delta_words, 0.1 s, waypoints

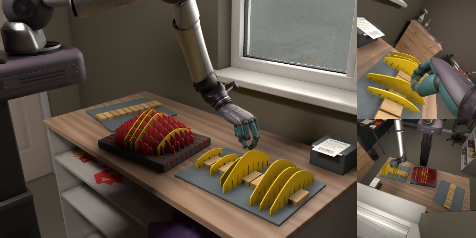R 193 504 1042, 17 97 -18, 68 -25 -69, 9, tips 15 35 124, 24 59 125, 6 59 125, -10 40 66, -21 39 59. Base. Camera 632, -1 37 93, 100 4 0

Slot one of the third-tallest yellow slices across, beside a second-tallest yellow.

R down 13 open 1t499500500i500500500m500500501r500500499l500500500 B500501500
